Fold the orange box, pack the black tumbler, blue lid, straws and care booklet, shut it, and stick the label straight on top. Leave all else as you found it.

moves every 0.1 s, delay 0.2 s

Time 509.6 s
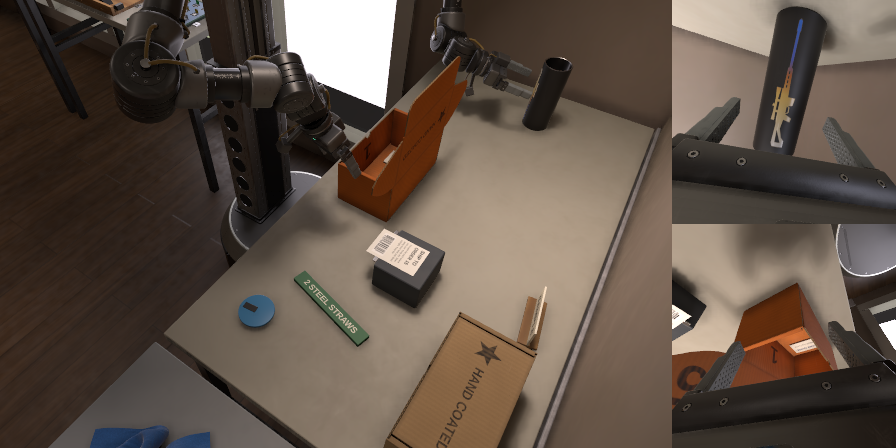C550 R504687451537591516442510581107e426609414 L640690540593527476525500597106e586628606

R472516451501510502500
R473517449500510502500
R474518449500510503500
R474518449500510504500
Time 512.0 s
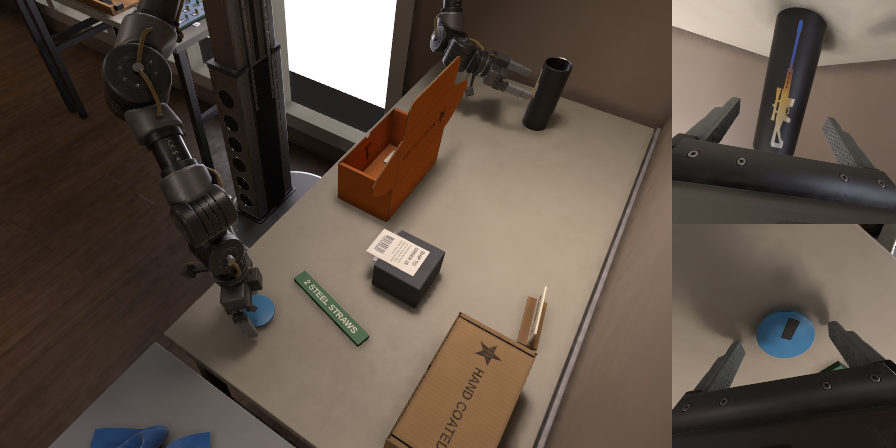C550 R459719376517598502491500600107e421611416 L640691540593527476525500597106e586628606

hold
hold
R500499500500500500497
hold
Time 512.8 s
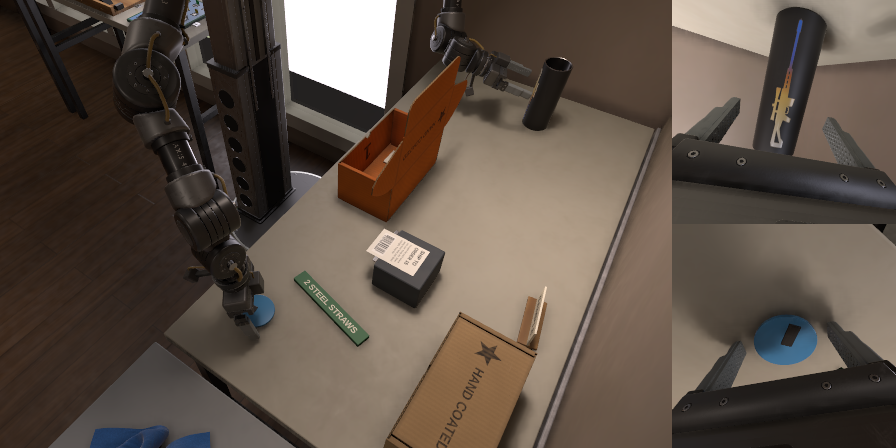C550 R459722376517598502491500600101e424614417 L640691540593527476525500597106e586628606

hold
R500500501500500500497
hold
R500500500500500500497
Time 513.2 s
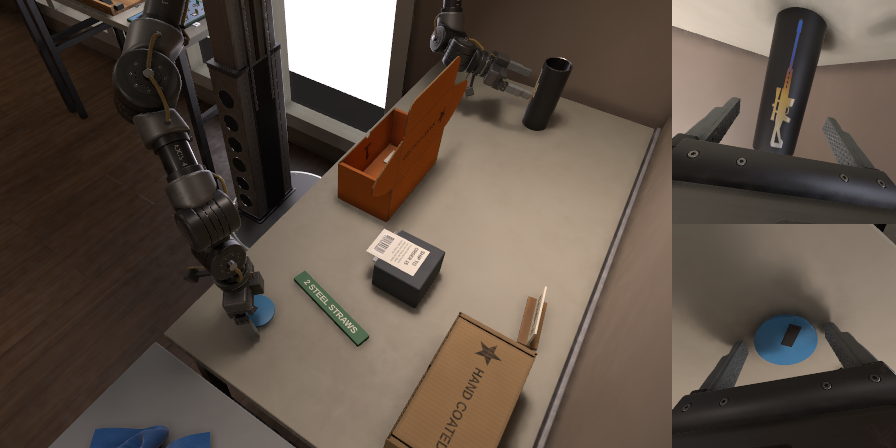C550 R460722376517598502491500600095e424614417 L640691540593527476525500597106e586628606

hold
R500500500500500500497
hold
R500500500500500500497
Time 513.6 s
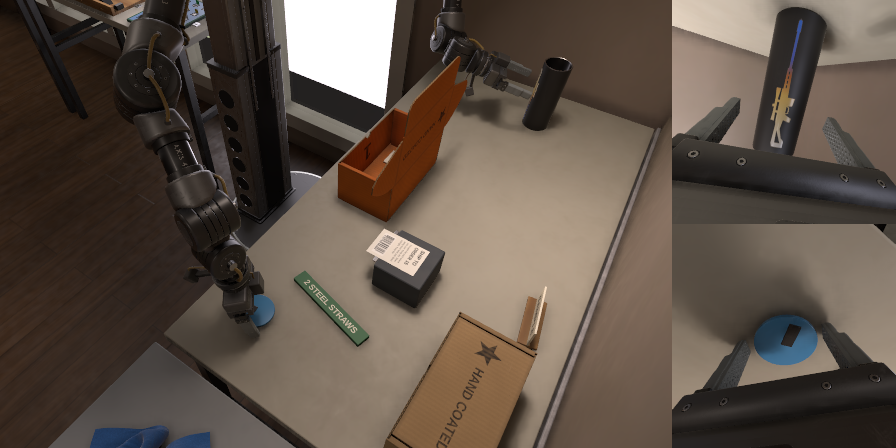C550 R460722376517598502491500600089e424614417 L640691540593527476525500597106e586628606

hold
R500499500500500500497
hold
R500500500500500500497
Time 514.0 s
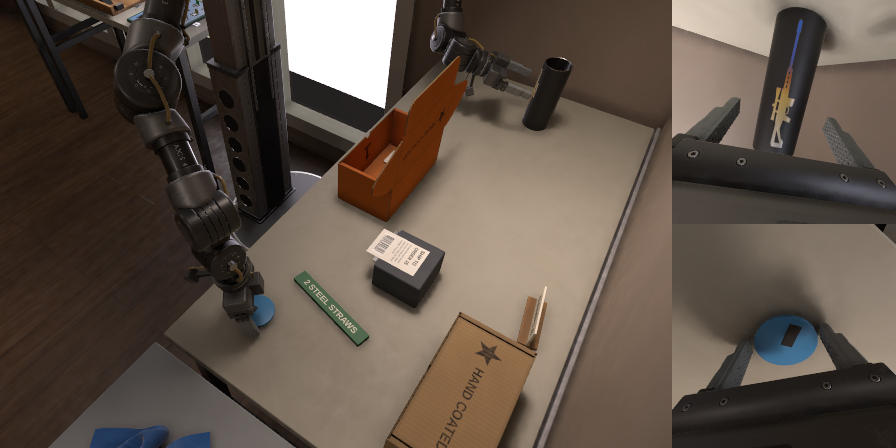C550 R460722376517598502491500600083e424614417 L640691540593527476525500597106e586628606

R500500501
R500500501500500500497
hold
R500500500500500500497
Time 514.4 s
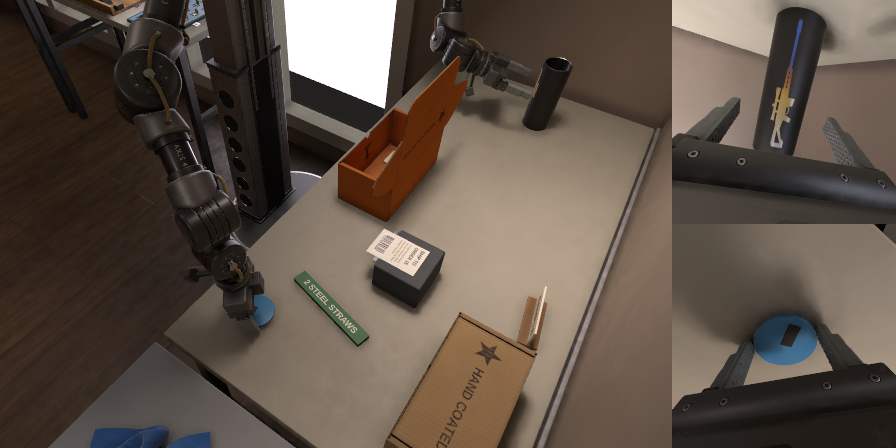C550 R460722376517598502491500600077e424614417 L640691540593527476525500597106e586628606

hold
R500500500500500500497
hold
R500500500500500500497
R500499500e500496498
R500494500
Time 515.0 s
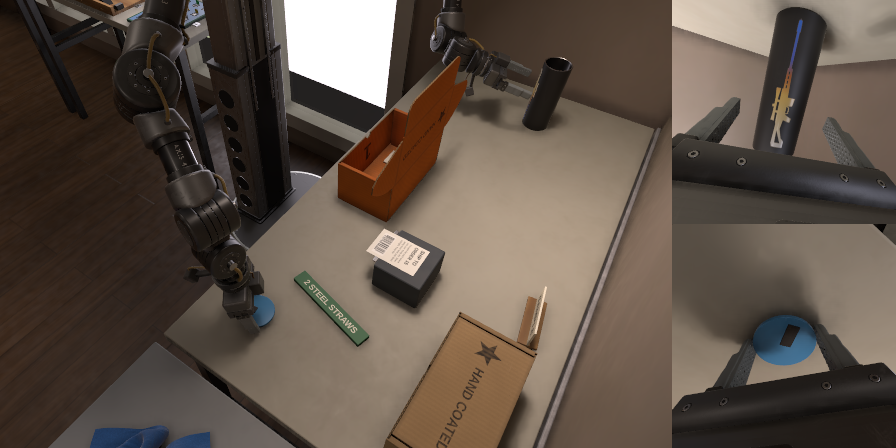C550 R460722376517598502491500600075e424614417 L640691540593527476525500597106e586628606

R500486500
R500472500
R500463500
R499471500
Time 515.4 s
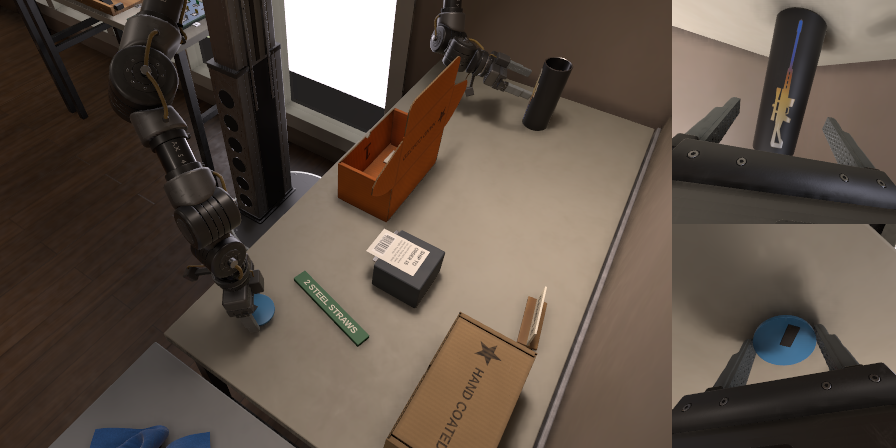C550 R460720376517599502491500600075e422611416 L640691540593527476525500597106e586628606

hold
hold
hold
hold
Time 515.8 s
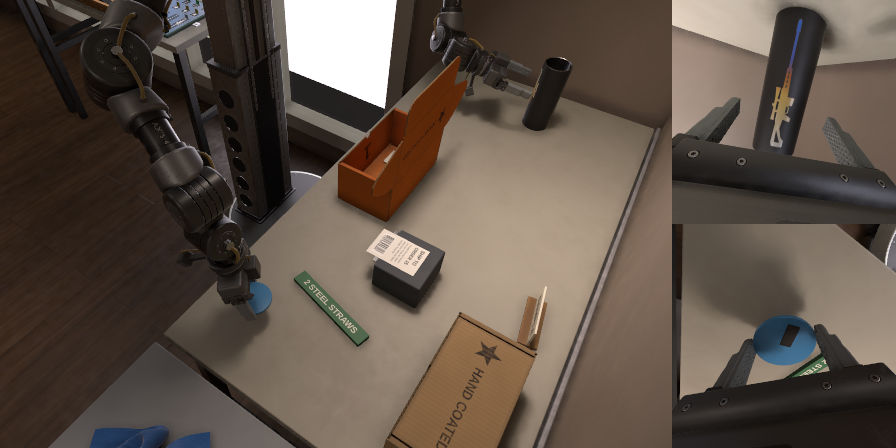C550 R459709376517599501491500600075e416604414 L640690540593527476525500597106e586628606

R516499519502495493500
R531497537504491487500
R537492549504489485500
R534486548503489486500
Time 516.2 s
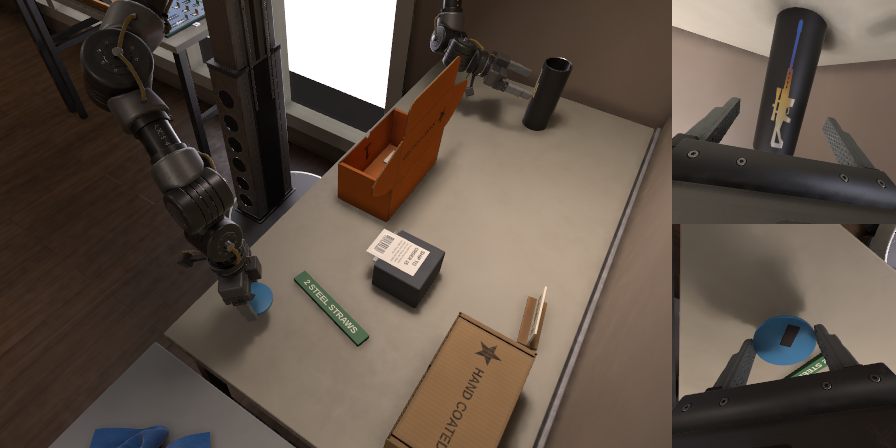C550 R461709377520598503489499599075e415604414 L640691540593527476525500597106e586628606

R532479548502488487500
R530474547501488488500
R528470546500489490500
R526470545499489492500
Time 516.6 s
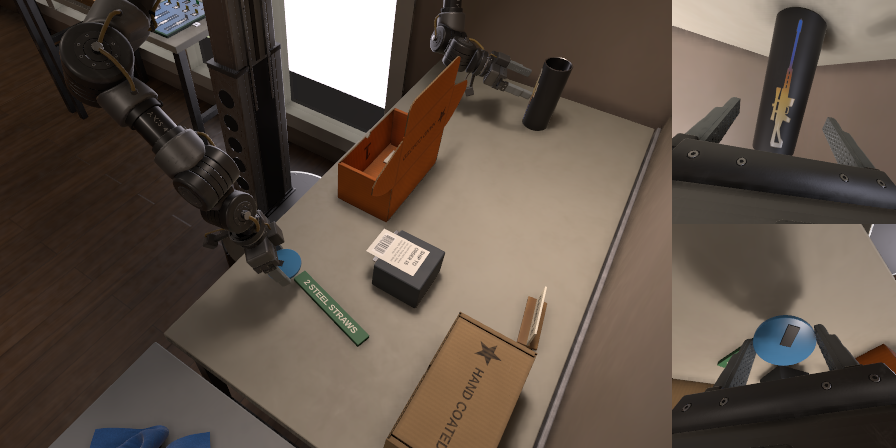C550 R475704396537592511473499596075e408602416 L640691540593527476525500597106e586628606

R526470545498489494500e497489498
R527472545497489495500
R529476544496489497500
R531480544495488499500
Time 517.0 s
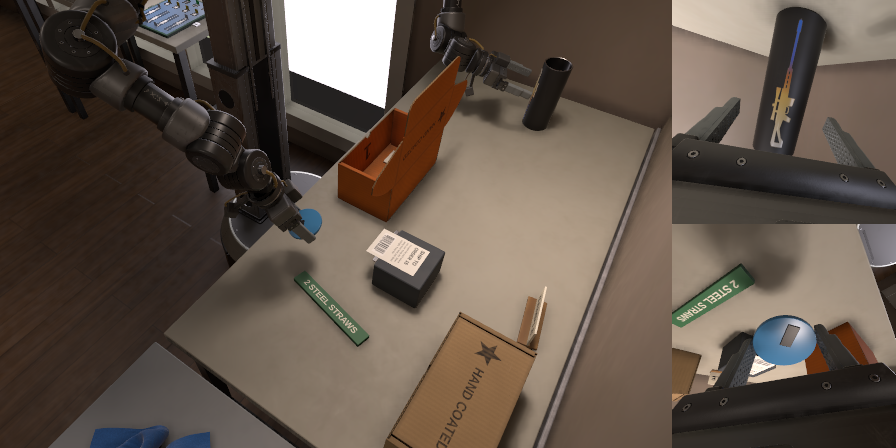C550 R486693415545588516459504591075e404598416 L640690540593527476525500597106e586628606

R533485544494488501500
R534489543494488502500
R536494544494488504500
R537499542493488506500
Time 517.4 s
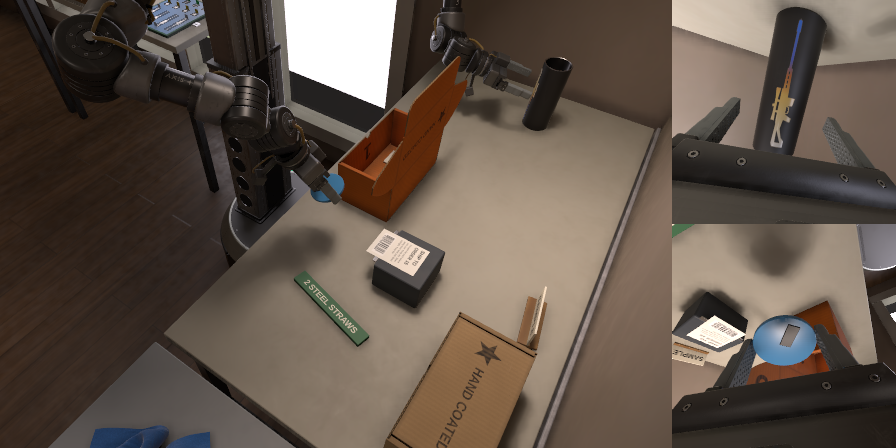C550 R497685430545588517447511584075e410600414 L640691540593527476525500597106e586628606

R538504541492487509500e578519502
R538508539492487511500
R539510539491487513500e594507514
R536510536492488512500e591496519
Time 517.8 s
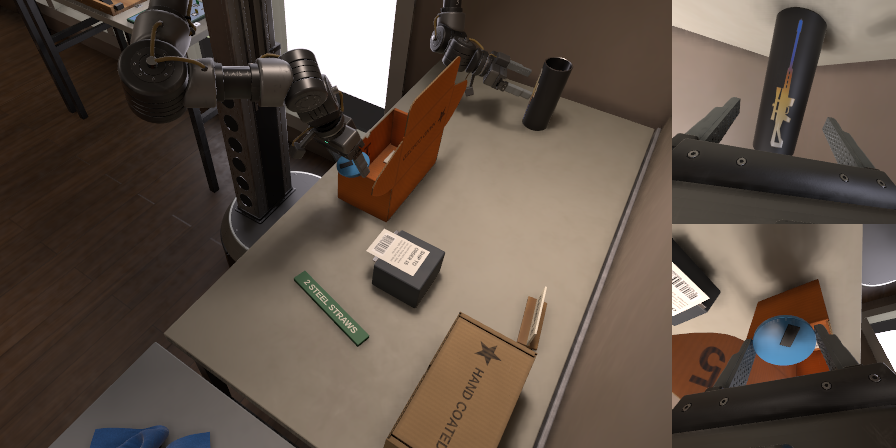C550 R513684449534593515431514571075e434609414 L640690540593527476525500597106e586628606

R523506523494492508500e561491514
R508502509
hold
hold
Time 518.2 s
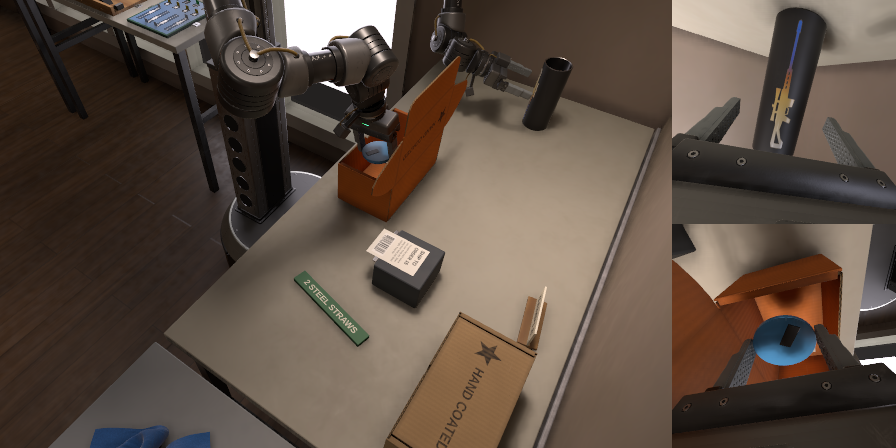C550 R527687462518598509419509558075e467609419 L641691540593528476525500597106e586628606

hold
hold
R502500501
R502501501
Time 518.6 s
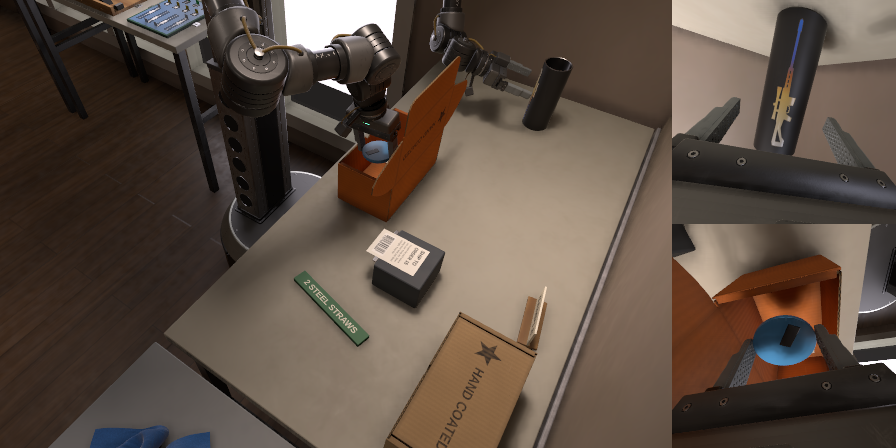C550 R526687462518598509419509557075e468609420 L640690540593527476525500597106e586628606

R501501501
hold
hold
hold
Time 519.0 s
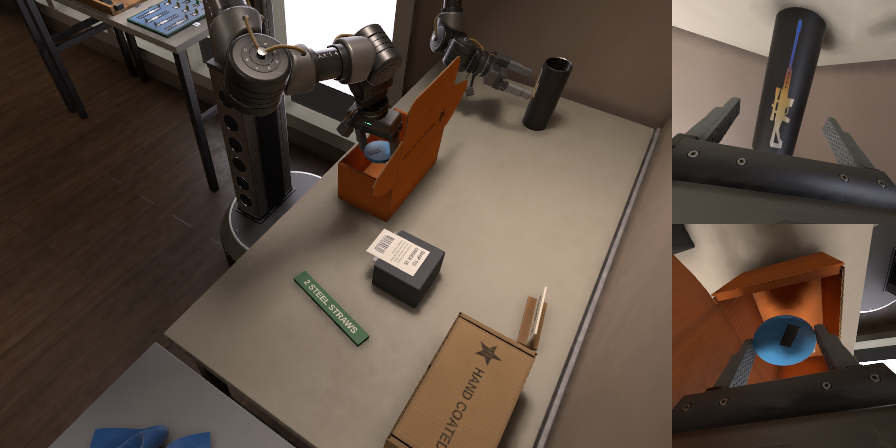C550 R527687462517598509419509557075e468609420 L640691540593527476525500597106e586628606

R503513498e502501502
R506527495
R505536495
R503537498
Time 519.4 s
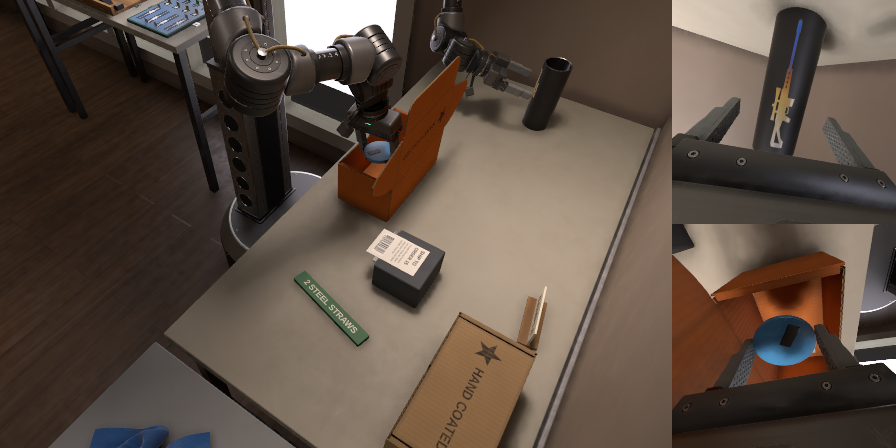C550 R528689462517598509419509557075e469609420 L640691540593527476525500597106e586628606

R501538499
R500538500
R499537500
R499533500
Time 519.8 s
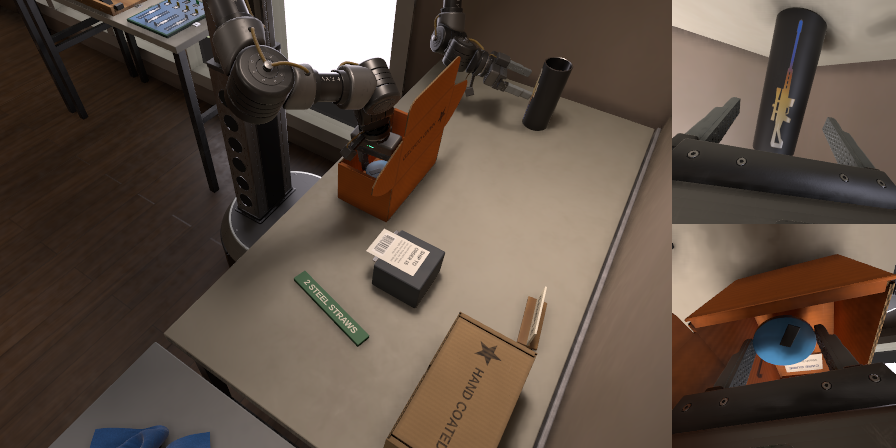C550 R529704461517598509419509557075e468617424 L640691540593527476525500597106e586628606

R500525500
R500516500500500500515
R500507500
hold
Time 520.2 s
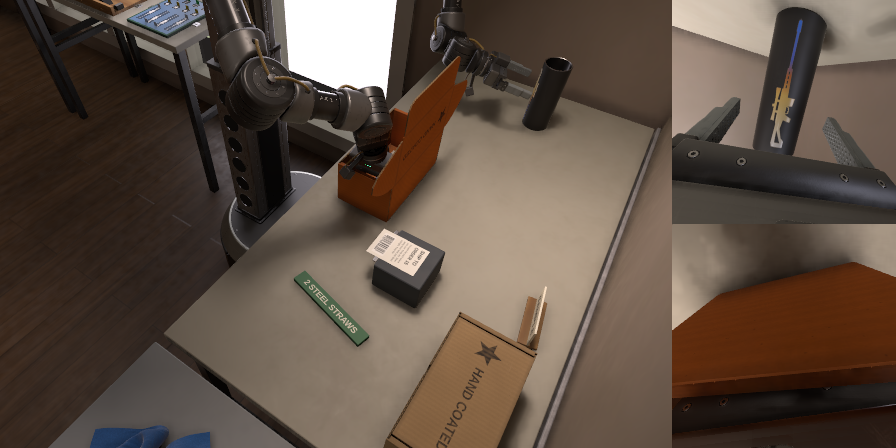C550 R529717461517598509419509557075e468624428 L640691540593527476525500597106e586628606

R500500500
R500500500
hold
hold
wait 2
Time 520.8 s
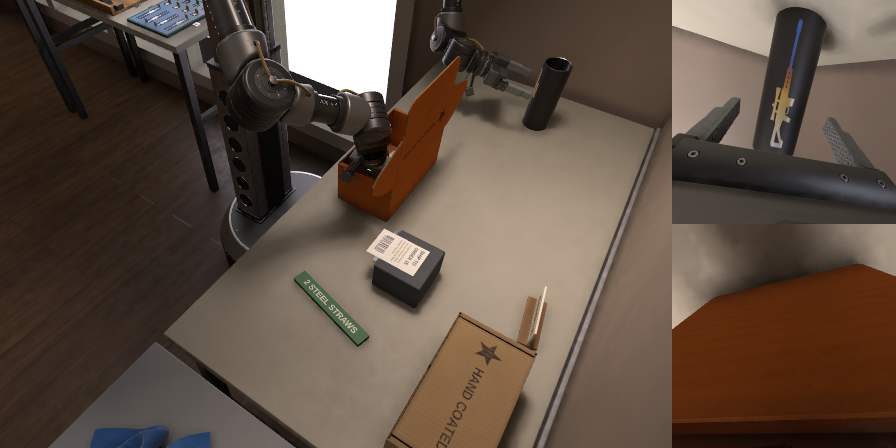C550 R529719461517598509419509557090e468625428 L640691540593527476525500597106e586628606

R499499500
R498499499
hold
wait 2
R500477501e502487492
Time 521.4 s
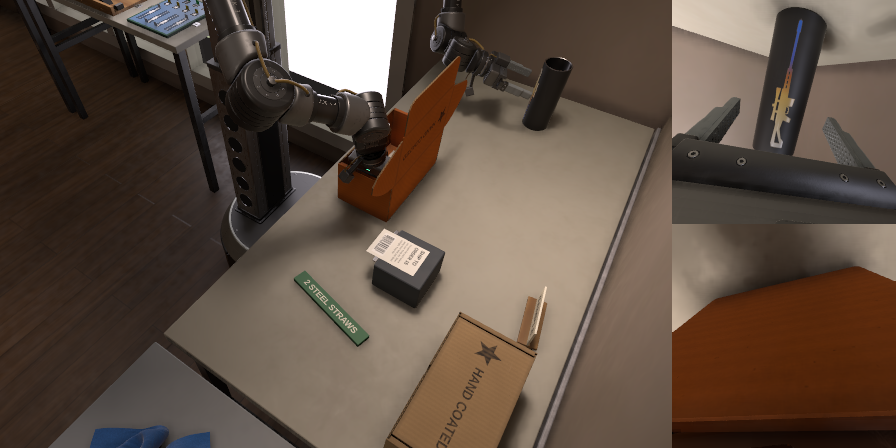C550 R529719461517598509419509557090e467624428 L640691540593527476525500597106e586628606

R500455501e502476485
R501442499e503470483
R499445500e503471485
R496450502
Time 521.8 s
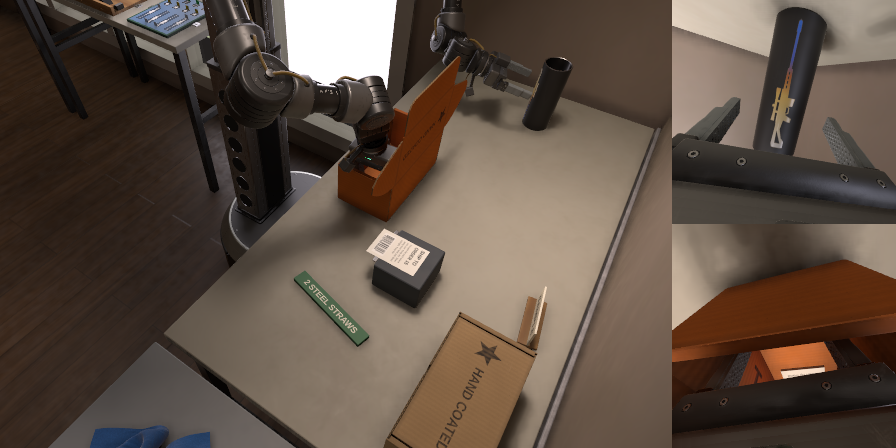C550 R529708461517598509419509557090e468620425 L640691540593527476525500597106e586628606

R492458501500501500497
R487469495500507495500
R483478486500514490497
R477485478501520485497
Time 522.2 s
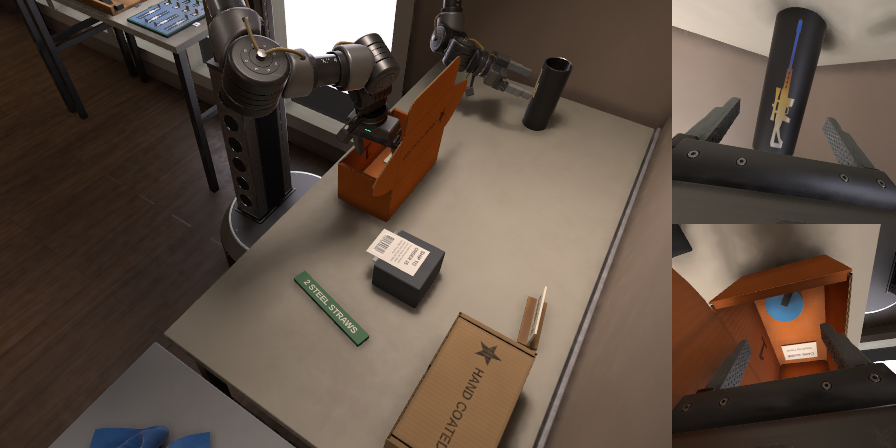C550 R527691461518598509419510558089e468610420 L640691540593527476525500597106e586628606

R475487472501522482497
R474491468502524482497
R474493466504525483497
R475496463506525485497
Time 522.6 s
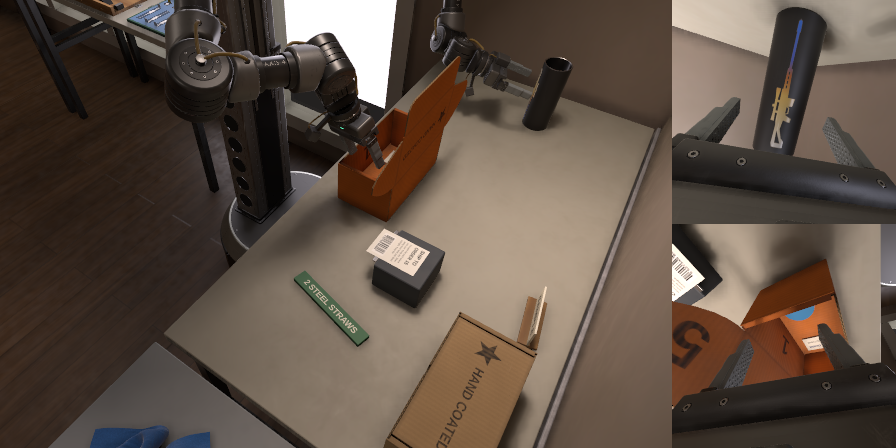C550 R518683452540592501442524578081e446608414 L640691540593527476525500597106e586628606

R475500459507526485497
R477506455508526487497
R478513452510526489497
R484520450512526492497e479493504
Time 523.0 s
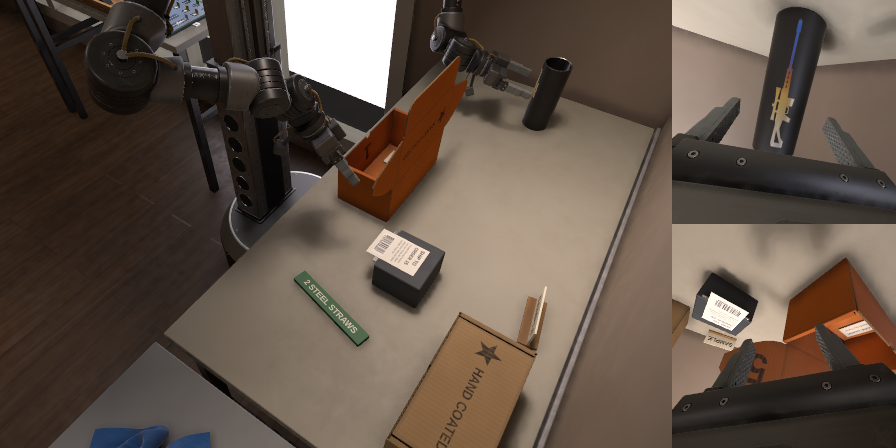C550 R508682437556582491479525594075e417605414 L640691540593527476525500597106e586628606

R488527450513527495497
R493530450514527498497
R495533452514526502497
R498532452514526506497
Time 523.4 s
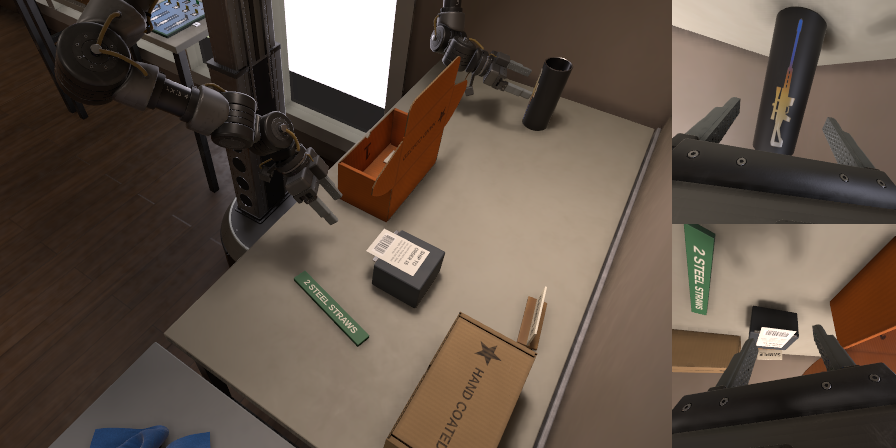C550 R502691417559579482517510598069e406603416 L640690540593527476525500597106e586628606

R499531452513526509497
R500525452512525512500
R499520453511524515500
R497512453510523518500
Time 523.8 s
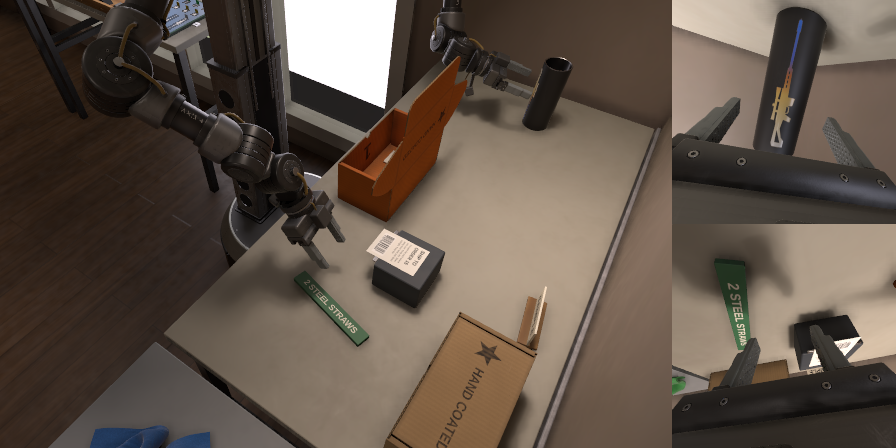C550 R500704398545587479550495586065e414608416 L640690540593527476525500597106e586628606

R495506457508521518500
R497501473505513512500
R499499490502506506500
hold
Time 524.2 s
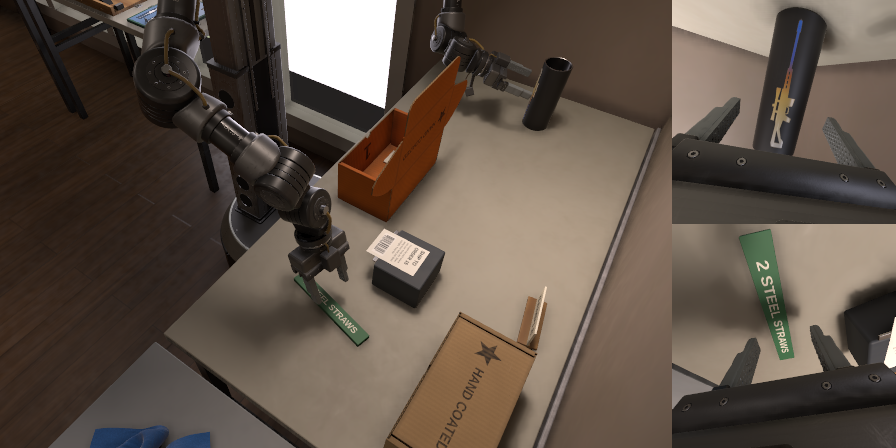C550 R499708380519596482575498566065e433612415 L640691540593527476525500597106e586628606

hold
hold
R500513500
R500525500e510510505
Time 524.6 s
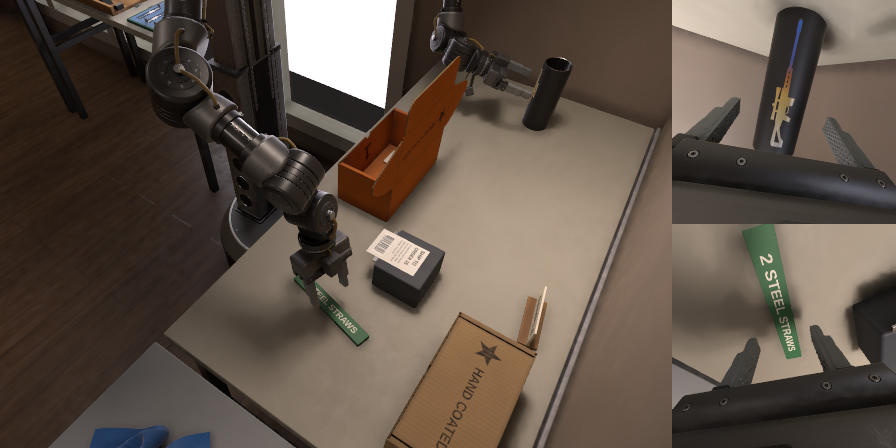C550 R499708379516597482576500565065e439612415 L640690540593527476525500597106e586628606

R499529500
R500523498
R500518499
R501514499
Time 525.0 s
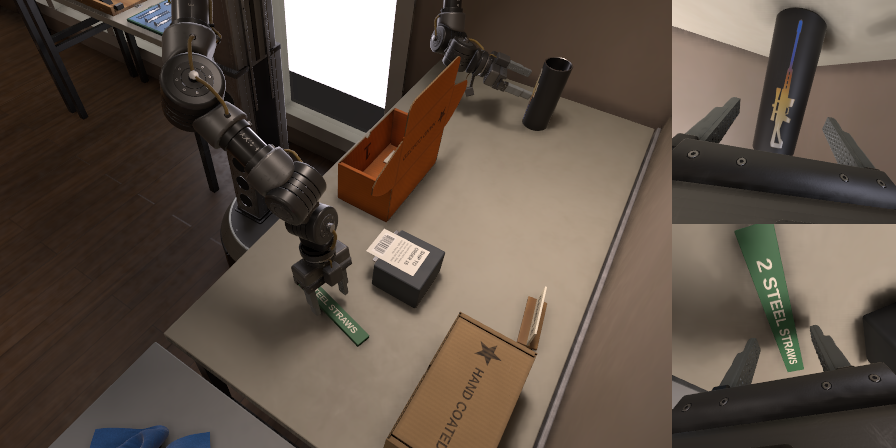C550 R499717379516597482576500565065e442615417 L640691540593527476525500597106e586628606

hold
hold
R500500500
R500500500499500500497
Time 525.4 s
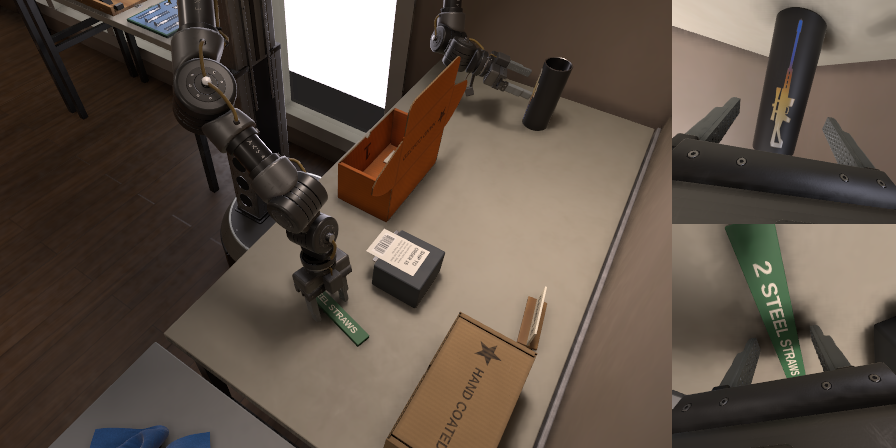C550 R499722378516597482576500565065e446619419 L640691540593527476525500597106e586628606

hold
hold
R500499500500501500497
R500500500500500500497
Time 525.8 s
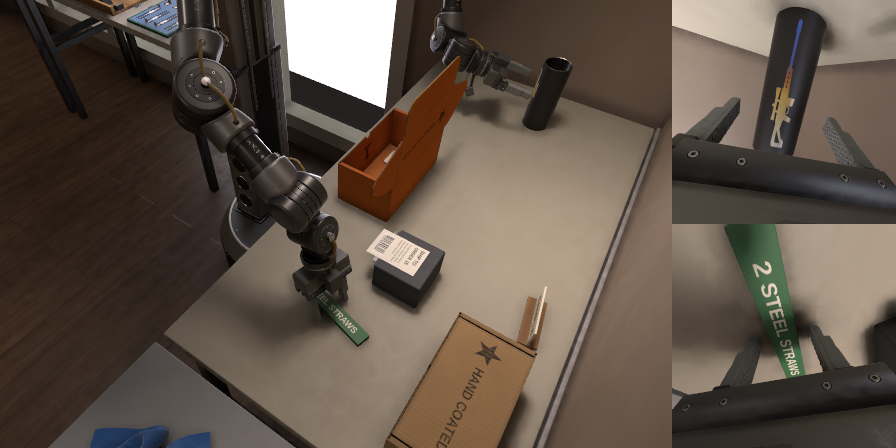C550 R499722378516597481576500565062e445619419 L640691540593527476525500597106e586628606

R500500500500500500497
R500500500500500500497
R500499500500500500497
R500499500500500500497
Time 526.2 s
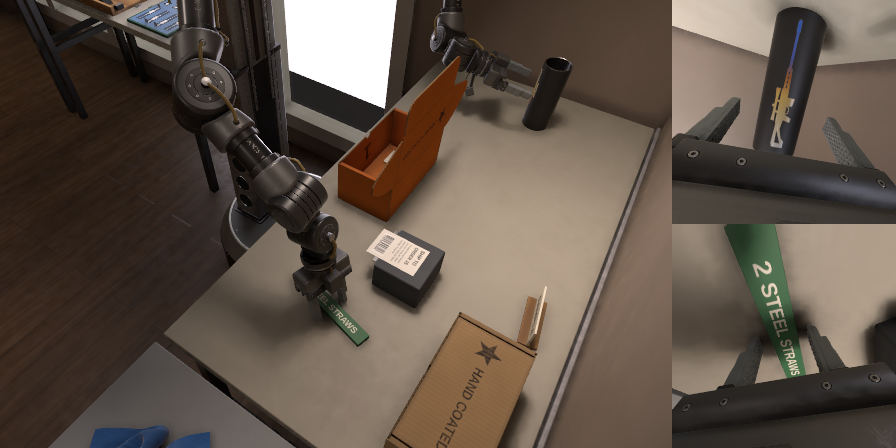C550 R499722378515597481576500565058e445619419 L640691540593527476525500597106e586628606

R500500500500500500497
R500500500500500500497
R500500500500500500497
R500500500500500500497
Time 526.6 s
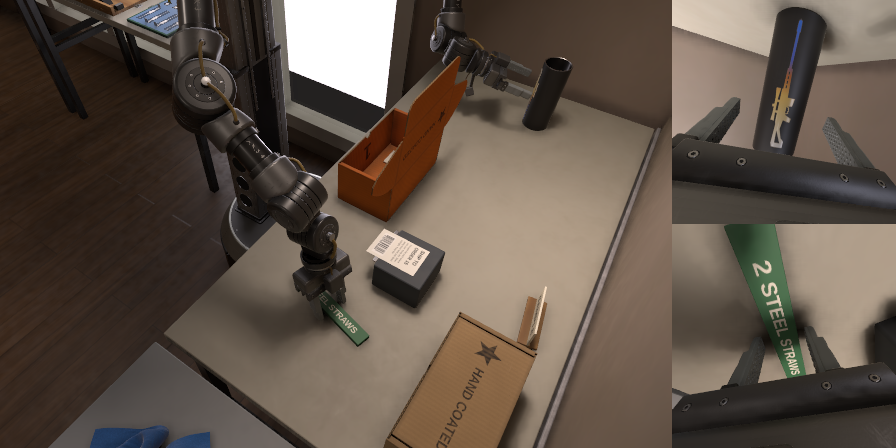C550 R499721378515597481576500565050e445619419 L640691540593527476525500597106e586628606

R500500500500500500497
R500500501500500500497
R500499500500500500497
R499499500500500500497
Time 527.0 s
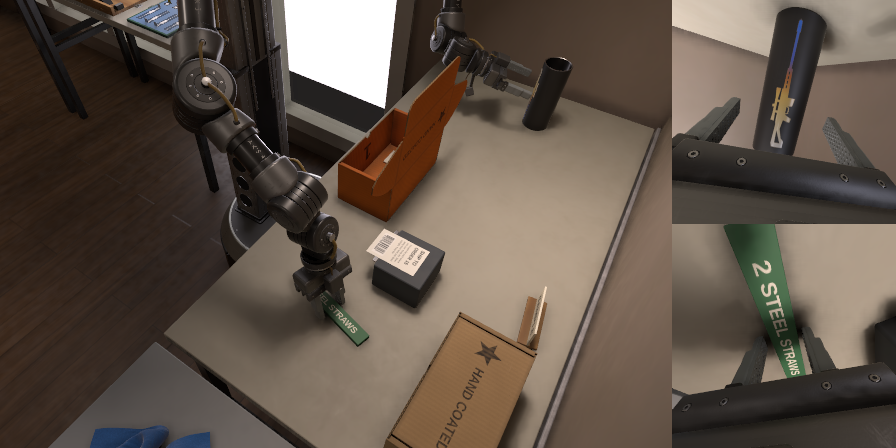C550 R499722378515597481576500565044e445619419 L640691540593527476525500597106e586628606

R500500500500500500497
R500500500500500500497
R500500500500500500497
R500500500500500500497
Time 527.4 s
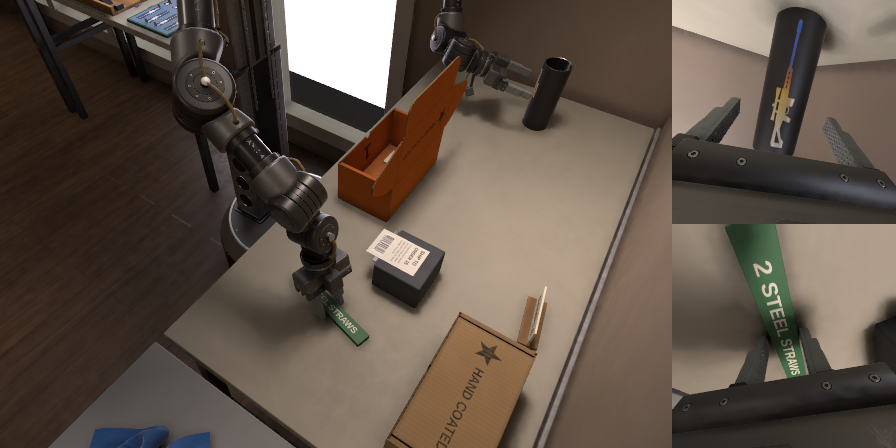C550 R499721378515597481576500565040e445619419 L640691540593527476525500597106e586628606

R500500501500500500497
R500500501500500500497
R499499500500500500497
R500500500500500500497
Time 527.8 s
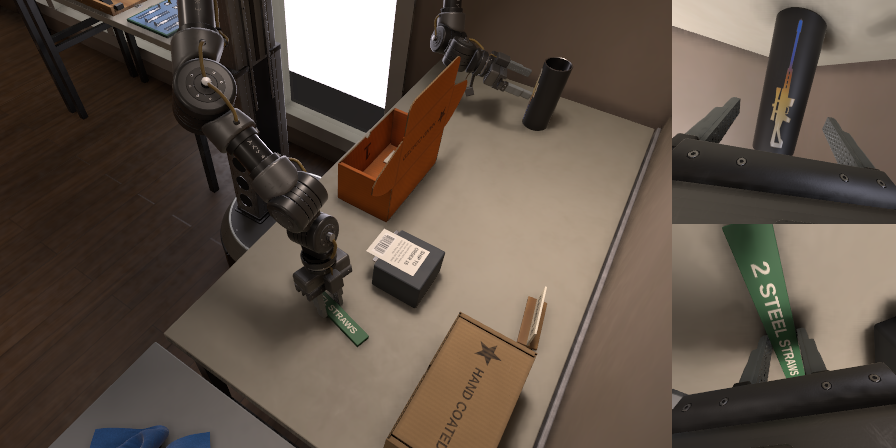C550 R499722378515597481576500565032e445619419 L640691540593527476525500597106e586628606

hold
R501497500500500500497
R500491500
R500479500
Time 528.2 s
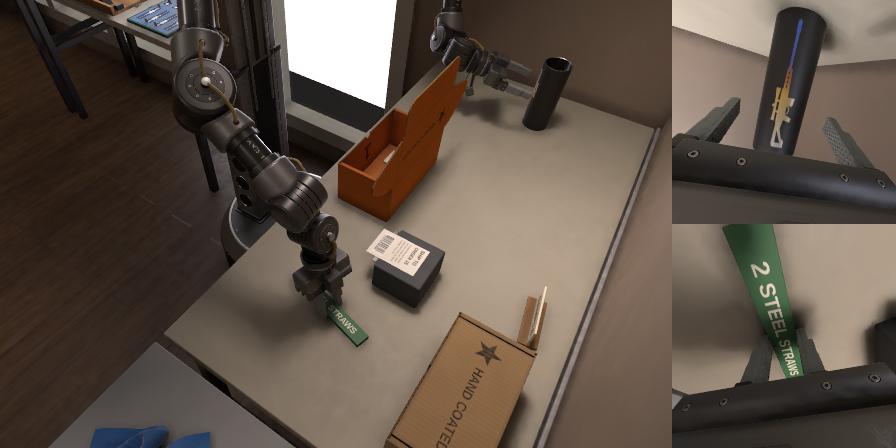C550 R499722378515597481576500565031e445619419 L640691540593527476525500597106e586628606

R500466501
R499465500
R499480500
R500495500
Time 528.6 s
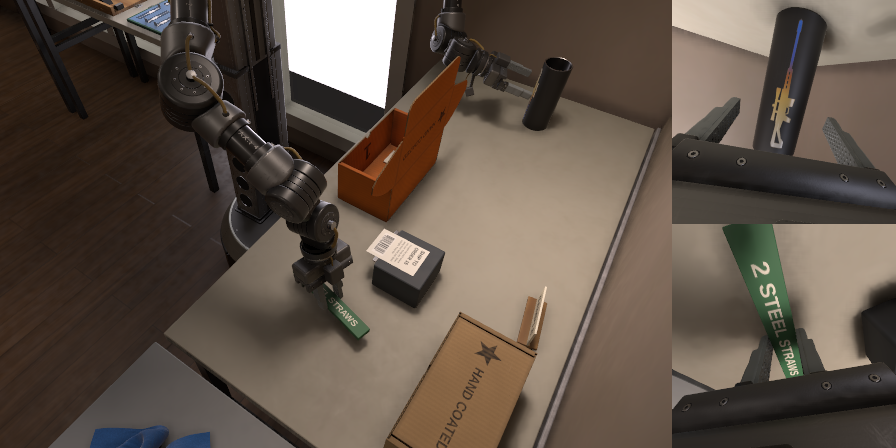C550 R499712378515597481576500565031e441615417 L640691540593527476525500597106e586628606

hold
hold
hold
hold
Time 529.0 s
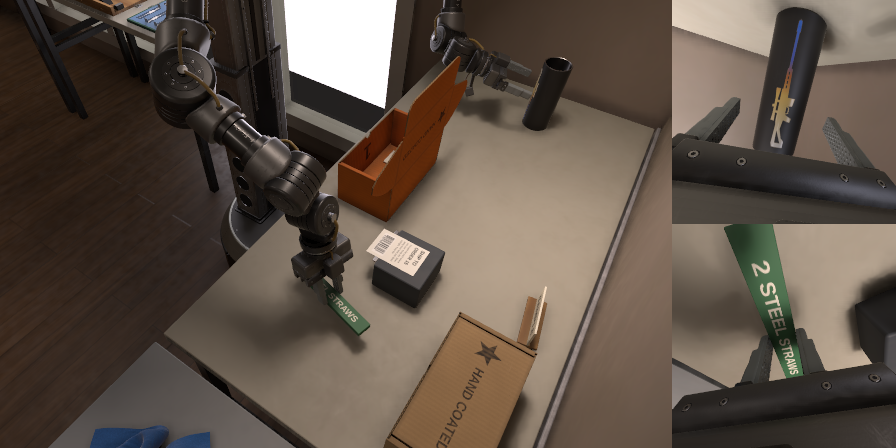C550 R499709378515597481576500565031e439613415 L640691540593527476525500597106e586628606

R487497516501490495500
R474495532501479491500e441486496
R465492544501473489500e430480498
R469488548501472488500e439478501
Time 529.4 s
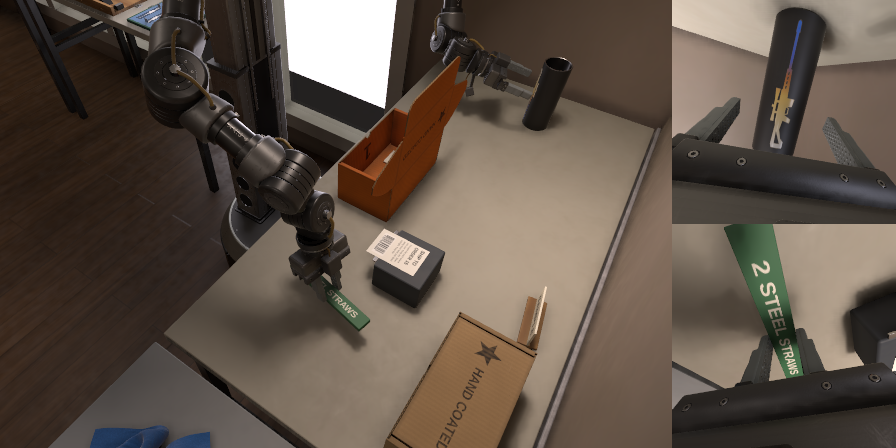C550 R497709382520597483571497570031e436612415 L641691540593528476525500597106e586628606

R477484550500473489500e449477503
R484481553498473490500
R493478554497474491500
R499476553496475491500
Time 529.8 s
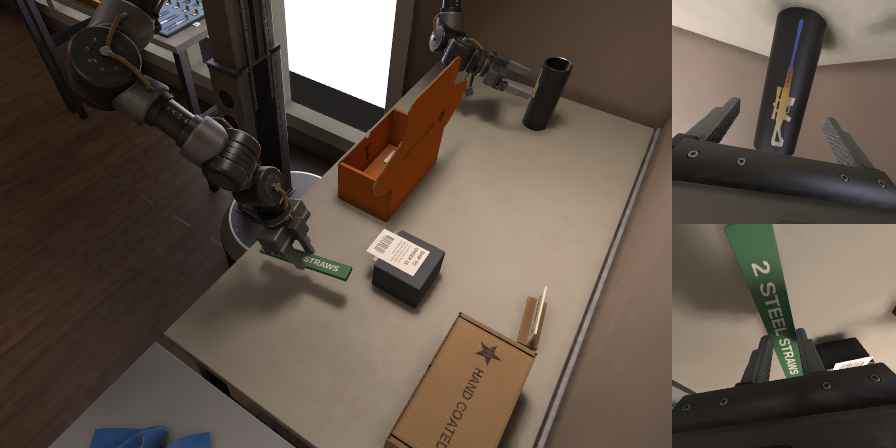C550 R486704400539592494539489591031e411604415 L640690540593527476525500597106e586628606

R506474552496476492500
R511474551495477494500
R519474550494478495500
R523475547494479495500
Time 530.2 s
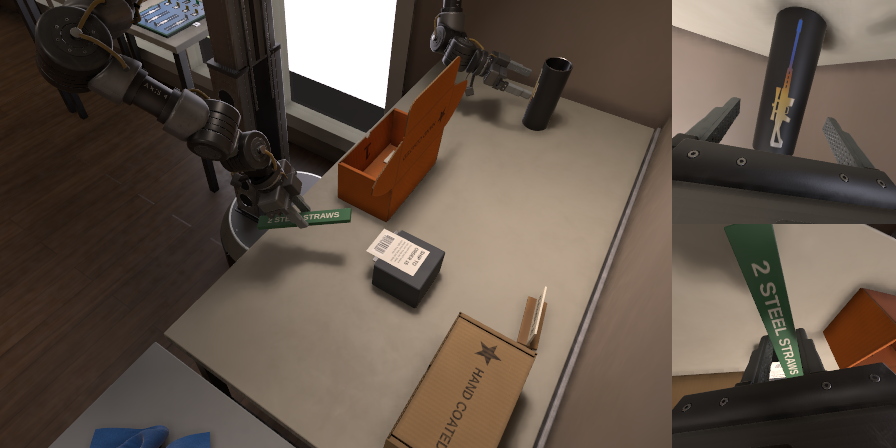C550 R486694421549587504505493600031e401597416 L640690540593527476525500597106e586628606

R528476546494479497500
R530479544493480498500
R533482542493481499500
R534485541493481500500e548516494
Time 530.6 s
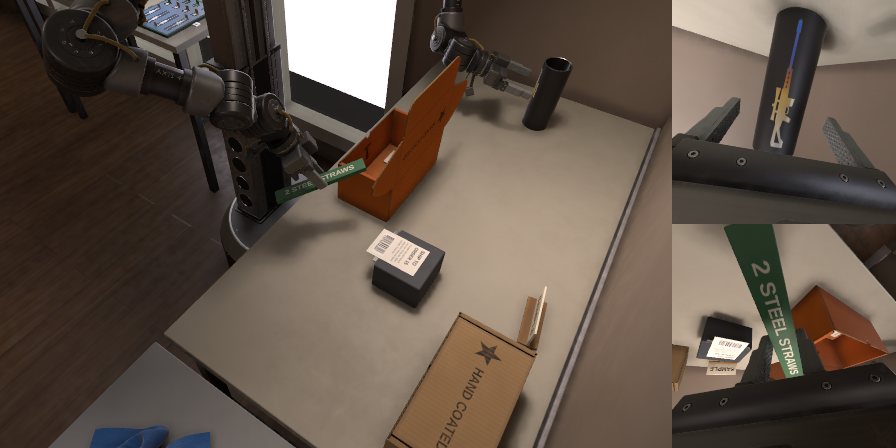C550 R496684440551585511476502597031e404598416 L640691540593527476525500597106e586628606

R538487540493481502500e560517494
R540491539492482503500e570517497
R541496538492483505500
R541501537492483506500
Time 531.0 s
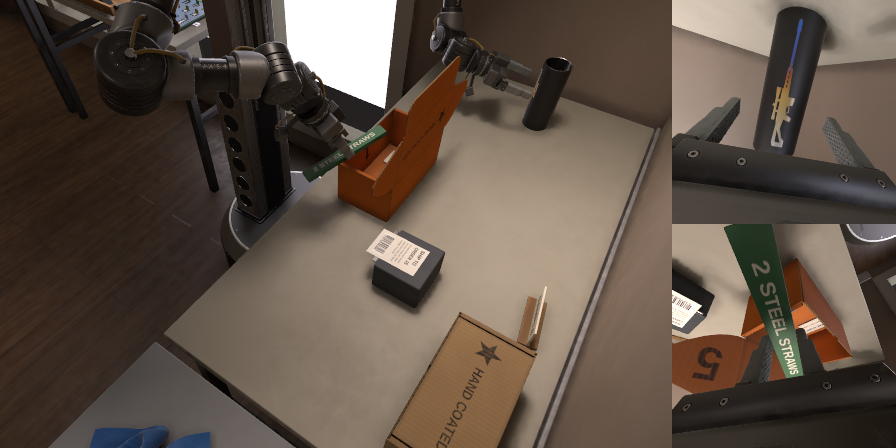C550 R508679454548586515454511588031e422605413 L640690540593527476525500597106e586628606

R541508535493484507500
R541514533493484508500
R539521530492485510500
R536523527493486510500
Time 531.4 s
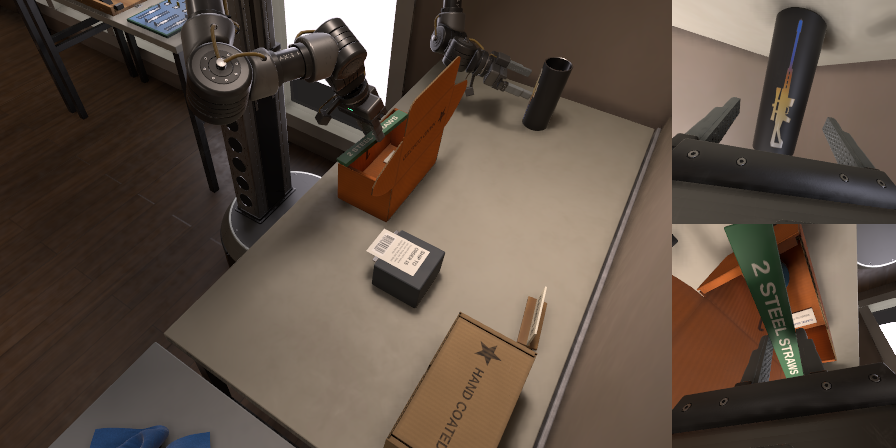C550 R527680470536592515432515572031e453611416 L640691540593527476525500597106e586628606

R523516518495491506500
R508506507498496502500
hold
hold
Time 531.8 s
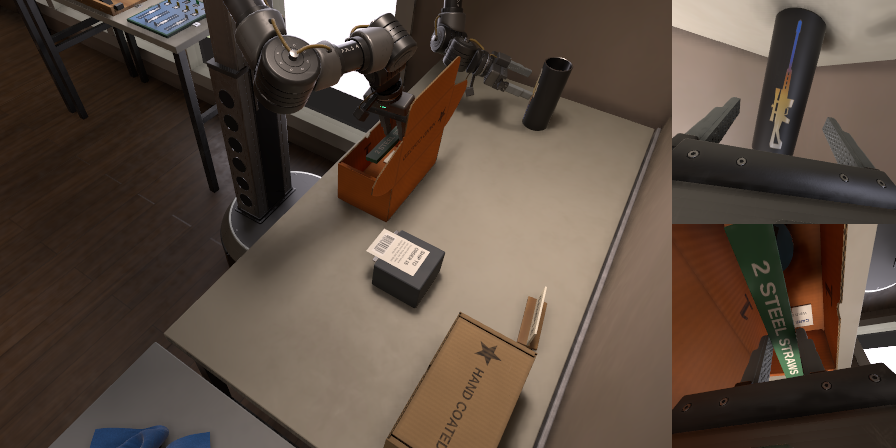C550 R539687479524596513420512559031e479614427 L640691540593528476525500597106e586628606

hold
R501500500
R502502500
R504511497
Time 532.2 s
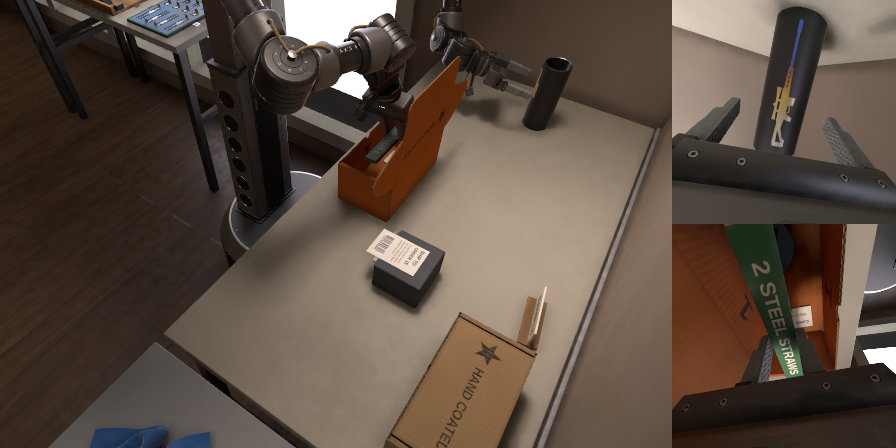C550 R538687479524596513420512558031e479614428 L640690540593527476525500597106e586628606

R506523495
R505537495
R503544498e495520510
R500549500
